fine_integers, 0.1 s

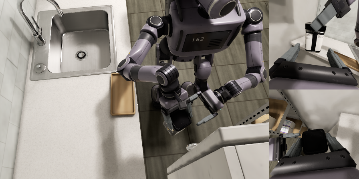R 569 -233 264, 53 24 -81, 42 -91 0, 81. L 527 -159 196, 40 -91 -10, -92 -40 0, 94. Camera 799 -415 1063, -43 2 -90, 10 99 -2
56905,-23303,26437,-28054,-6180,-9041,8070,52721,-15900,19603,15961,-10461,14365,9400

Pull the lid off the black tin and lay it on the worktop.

56859,-23369,26500,-28059,-6146,-9054,7063,52694,-15869,19633,15961,-10470,14368,9400
